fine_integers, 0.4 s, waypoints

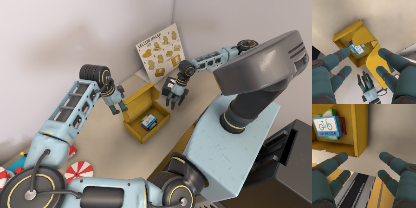R 333 -168 900, -5 36 -93, -4 -93 -35, 52, tips 18 -34 131, 19 34 131, -19 34 131, -19 -33 131. L 445 101 1067, 7 -28 -96, 85 -48 21, 46, tips 18 31 131, 19 -31 131, -19 -31 131, -19 31 131. Base. Camera 80 299 1595, 38 -46 -80, -75 -67 3
33340,-16848,89981,-27764,473,825,5167,1848,-3427,13109,1857,3360,13110,-1857,3357,13103,-1857,-3335,13124,44545,10091,106665,24794,14159,-1108,4634,1828,3140,13131,1857,-3113,13100,-1857,-3101,13102,-1857,3105,13105,0,0,0

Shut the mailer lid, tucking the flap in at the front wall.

36804,-17477,86937,-25459,547,-34,5278,1848,-3467,13115,1857,3442,13119,-1857,3438,13113,-1857,-3403,13134,47444,3030,108489,23184,18370,-170,4661,1828,3161,13133,1857,-3147,13105,-1857,-3137,13107,-1857,3142,13109,17,-11,-4
